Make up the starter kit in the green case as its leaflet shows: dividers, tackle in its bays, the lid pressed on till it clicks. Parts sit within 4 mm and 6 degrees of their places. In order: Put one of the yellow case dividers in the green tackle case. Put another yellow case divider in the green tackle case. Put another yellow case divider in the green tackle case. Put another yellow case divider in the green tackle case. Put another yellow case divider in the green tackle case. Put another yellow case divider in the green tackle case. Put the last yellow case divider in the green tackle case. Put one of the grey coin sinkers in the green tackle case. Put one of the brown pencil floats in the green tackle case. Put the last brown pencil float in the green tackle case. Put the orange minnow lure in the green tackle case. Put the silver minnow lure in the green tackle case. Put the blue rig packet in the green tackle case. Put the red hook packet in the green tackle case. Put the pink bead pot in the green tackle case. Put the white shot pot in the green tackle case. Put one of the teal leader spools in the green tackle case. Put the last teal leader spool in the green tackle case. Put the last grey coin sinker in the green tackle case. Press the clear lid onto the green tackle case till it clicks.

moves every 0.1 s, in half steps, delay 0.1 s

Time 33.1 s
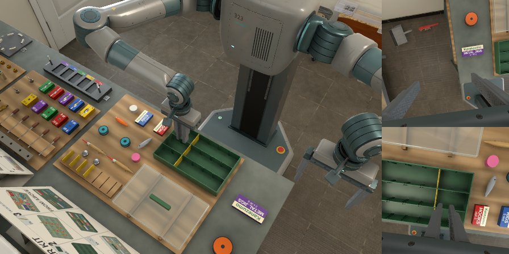C555 R480743409500600500418500557017e418658465 L582699340500600500418500557128e661656362

R363492456e470500552
R363494456
R361496455
R360496457
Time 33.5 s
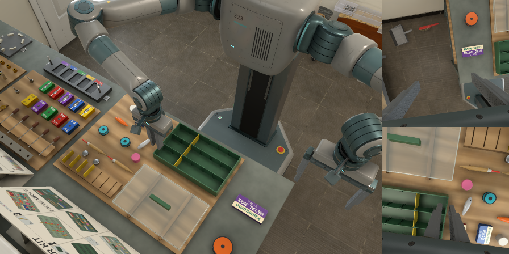C555 R457742401501600500418500557017e413658472 L583699340500600500418500557128e661657362

R362500458
R362502458
R363506456
R363508456e506514484
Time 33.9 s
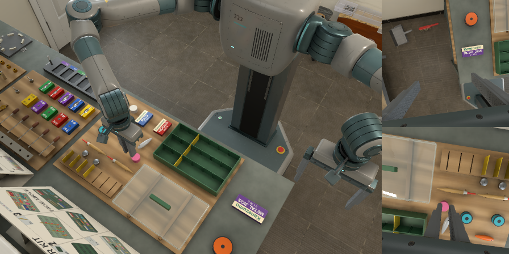C555 R434743394501600501418500557017e412661475 L583699340500600500418500557128e661657362

R363512456
R368516457
R391522465
R419524474
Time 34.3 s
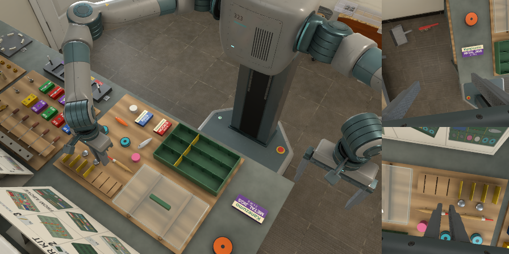C555 R415745388501600501418500557017e413664471 L582699340500600500418500557128e661657362

R451518487
hold
hold
R497500501
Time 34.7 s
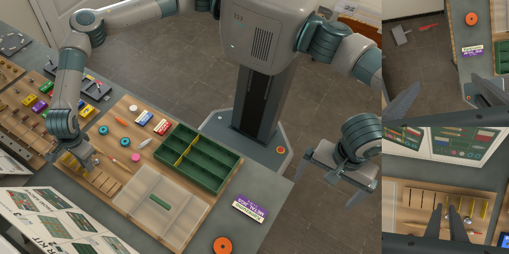C555 R407748385500600500418500557017e414666469 L582699340500600500418500557128e661657362

hold
hold
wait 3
R502496501
hold
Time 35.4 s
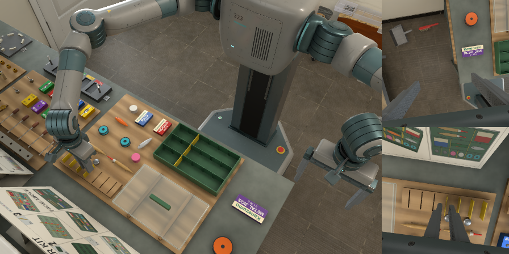C555 R406748385500600500418500557017e415666469 L583699340500600500418500557128e661657362

hold
hold
R498506503
R498516503
R498522503
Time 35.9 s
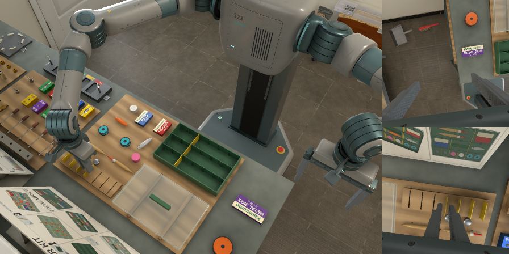C555 R406749385500600500418500557017e415667469 L583699340500600500418500557128e661657362

R499524502
R501520503
R501516503
R501510503
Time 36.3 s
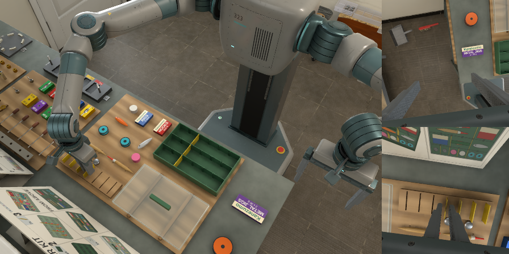C555 R406753385500600500418500557017e415669468 L582699340500600500418500557128e661657362

hold
hold
hold
R501498503500500500483
hold
